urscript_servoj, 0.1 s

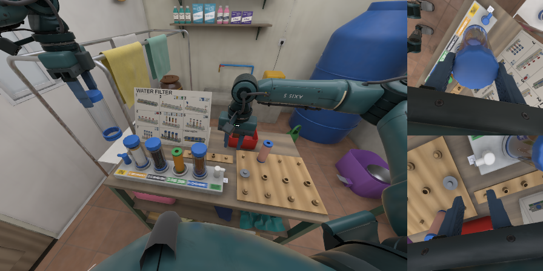R joints 97 50 -95 112 -86 88 -89, 421 -195 207, 0 1 -100, 49 87 1, 34. L joints 116 32 -100 69 -71 102 128, 541 217 377, 0 0 -100, 100 1 0, 57. Torso joints 465. Base. Head -13 42. Camera 111 -19 559, 72 -16 -67, -22 -98 0
servoj([1.6895, 0.8715, -1.6662, 1.9614, -1.4948, 1.5282, -1.5450]) # right
rq_move(177) # right
servoj([2.0249, 0.5657, -1.7373, 1.2075, -1.2374, 1.7792, 2.2305]) # left
rq_move(123) # left
set_torso([0.465])
set_base([0.000, 0.000, 0.0000])
set_head([-0.2238, 0.7328])

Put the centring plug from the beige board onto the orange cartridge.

servoj([1.6428, 1.0071, -1.6953, 2.0111, -1.5546, 1.4929, -1.6288]) # right
servoj([2.0266, 0.5646, -1.7367, 1.2057, -1.2370, 1.7814, 2.2299]) # left
rq_move(146) # left
